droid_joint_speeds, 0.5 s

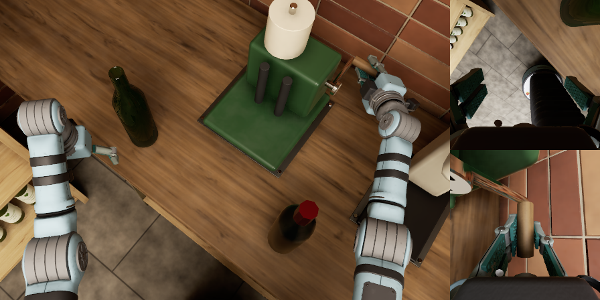R joints 61 28 34 36 -34 -98, 706 -480 1038, 90 -14 -42, 35 -35 87, 23. L joints 70 0 45 0 -115 0, 553 212 1005, 0 0 -100, 0 -100 0, 120. Torso joints 366. Camera 219 -52 1820, 37 -6 -93, -13 -99 1

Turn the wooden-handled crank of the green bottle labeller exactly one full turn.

[-0.42, -0.06, 0.24, 0.03, 0.21, 0.09, 0.83, -0.01, 0.00, 0.02, 0.00, -0.01, 0.00, 0.00, 0.000]
